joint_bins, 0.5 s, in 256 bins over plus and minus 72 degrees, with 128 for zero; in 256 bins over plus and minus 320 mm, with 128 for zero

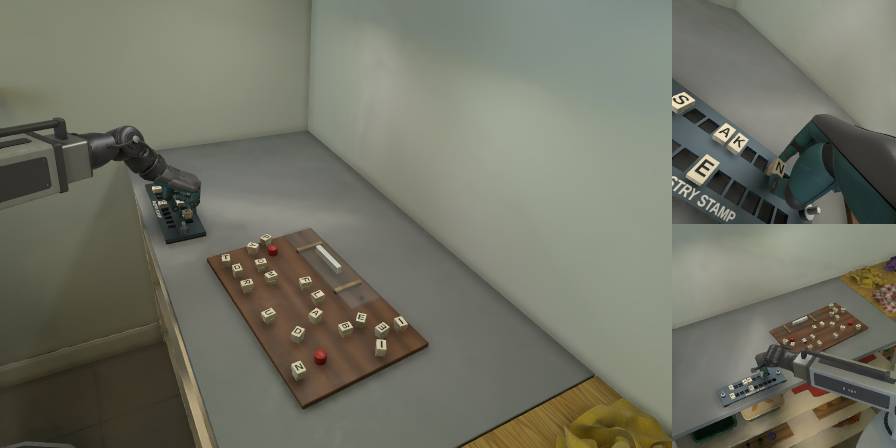R joints -16 84 38 -25 -53 43, 658 125 35, 2 -1 -100, 95 -30 2, 3, tips 15 30 122, 16 63 122, 7 33 70, -8 29 64, -17 31 56. Torso joints 631. Base. Camera 218 -823 654, 60 59 -54, 72 -69 6

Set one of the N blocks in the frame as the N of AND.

128 127 128 128 129 129 0 128 125 129 128 130 129 128 128 128 128 128 128 128 128 128 128 128 128 128
